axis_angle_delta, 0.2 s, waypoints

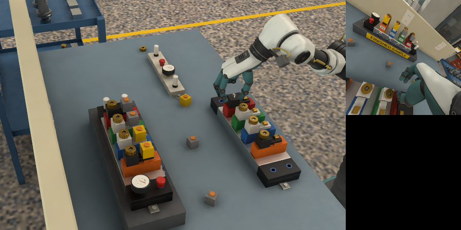R 617 -321 129, 0 0 -100, 82 -58 0, 30, tips 14 24 124, 24 69 125, 6 70 125, -10 40 66, -21 39 60. Base. Camera 1391 294 858, -51 -57 -64, -76 65 3

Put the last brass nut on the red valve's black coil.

position: -0.1 -2.2 0.0; rotation: -0.02 -0.02 1.00 17.0; gripper: 3.1; thumb: 0.0 0.0 0.0; index: 0.0 0.0 0.0; middle: 0.0 0.0 0.0; little: 0.0 0.0 0.0
base: 0.0 0.0 0.0
